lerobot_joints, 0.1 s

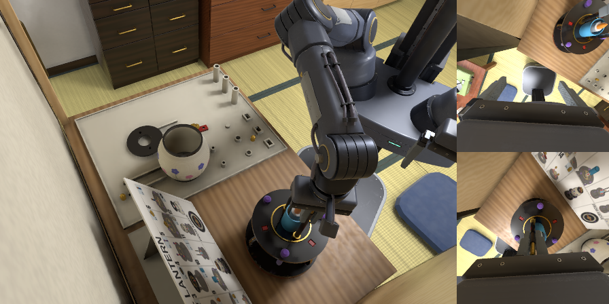R joints -1 62 42 56 -54 86 13, 600 -53 239, -1 0 -100, 44 -90 0, 11. L joints -27 20 -5 95 -17 73 28, 430 118 339, 0 0 -100, 0 -100 0, 110. Torso joints 525. Base. Camera 954 -69 861, -51 -28 -81, -55 83 7
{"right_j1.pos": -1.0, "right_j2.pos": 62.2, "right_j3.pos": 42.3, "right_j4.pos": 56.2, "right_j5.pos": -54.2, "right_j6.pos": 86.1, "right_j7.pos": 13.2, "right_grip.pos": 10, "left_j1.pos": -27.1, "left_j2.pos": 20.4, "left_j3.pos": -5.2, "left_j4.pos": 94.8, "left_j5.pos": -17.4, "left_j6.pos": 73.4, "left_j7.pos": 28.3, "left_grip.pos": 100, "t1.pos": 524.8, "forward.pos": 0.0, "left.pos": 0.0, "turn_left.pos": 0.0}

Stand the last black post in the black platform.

{"right_j1.pos": -0.8, "right_j2.pos": 62.2, "right_j3.pos": 42.2, "right_j4.pos": 56.6, "right_j5.pos": -54.2, "right_j6.pos": 85.9, "right_j7.pos": 13.3, "right_grip.pos": 23, "left_j1.pos": -27.1, "left_j2.pos": 20.3, "left_j3.pos": -5.2, "left_j4.pos": 94.8, "left_j5.pos": -17.5, "left_j6.pos": 73.4, "left_j7.pos": 28.3, "left_grip.pos": 100, "t1.pos": 524.9, "forward.pos": 0.0, "left.pos": 0.0, "turn_left.pos": 0.0}
